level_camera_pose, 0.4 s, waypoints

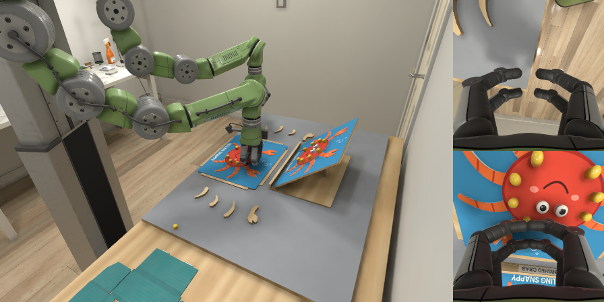R 56 555 810, -1 100 1, 33 -1 95, 0, tips 18 -7 126, 18 5 127, -18 6 130, -18 -6 130. L 103 505 1197, 1 100 0, -93 1 37, 19, tips 18 17 131, 18 -17 131, -18 -17 130, -18 17 130. Base. Camera 580, -3 53 85, 100 6 0
R514639453499600501533499595000t500500500i500500500m500500500r500500500 L526626549501600500407501537019t500500500i500500500m500500500r500500500 B500500500

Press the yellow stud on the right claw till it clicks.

R514636452500600500533500595018t500490506i500513504m500511500r500489500 L526627549501600500408501538018t500499500m500501500r500499500 B500499500
